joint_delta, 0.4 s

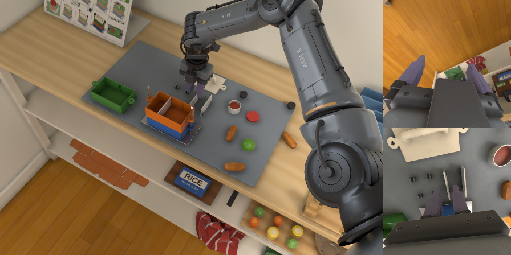R joints 35 110 -92 76 -37 28 28, 90 -794 928, 0 0 -100, -66 75 0, 26. L joints 20 -6 -56 93 37 -113 21, 385 -76 891, 0 0 -100, 0 -100 0, 94. Torso joints 476. Base. Camera 360 -93 1794, -20 -53 -82, -95 32 2

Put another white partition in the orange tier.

R510460450474551494520500 B500500500
